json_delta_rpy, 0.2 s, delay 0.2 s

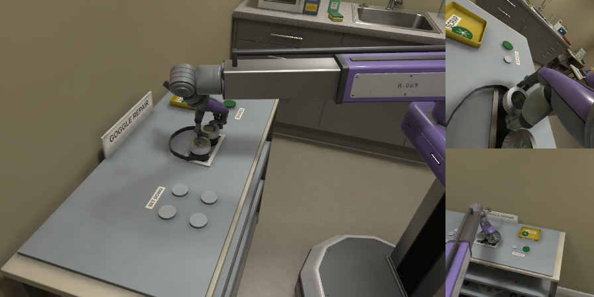R 713 -101 900, 0 0 -100, -70 -71 0, 65, tips 15 8 122, 24 87 123, 6 88 123, -8 31 77, -18 32 69. Base. Camera 686 752 1467, -2 -80 -60, -100 -2 5

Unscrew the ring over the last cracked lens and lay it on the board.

{"arm": {"position": {"x": 0.5, "y": 1.4, "z": 9.4}, "rotation": {"roll": 0.0, "pitch": 0.0, "yaw": 0.2}}}
